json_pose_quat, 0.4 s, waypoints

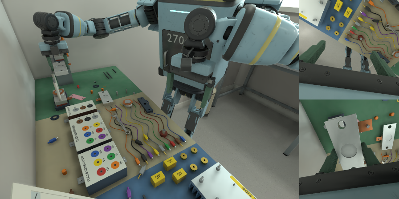R 496 -460 206, 0 0 -100, -94 35 0, 56. L 393 179 268, 0 0 -100, 0 -100 0, 110. Base. Camera 791 340 529, -66 -50 -56, -63 78 4
{"right": {"position": [0.496, -0.460, 0.206], "rotation": [0.000, 0.572, -0.820, 0.002], "gripper": 0.056}, "left": {"position": [0.393, 0.179, 0.268], "rotation": [0.000, -1.000, 0.000, 0.000], "gripper": 0.110}, "base": [0.000, 0.000, 0.000]}

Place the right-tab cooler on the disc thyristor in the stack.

{"right": {"position": [0.533, -0.474, 0.197], "rotation": [0.001, 0.570, -0.822, 0.000], "gripper": 0.046}, "left": {"position": [0.393, 0.180, 0.268]}}
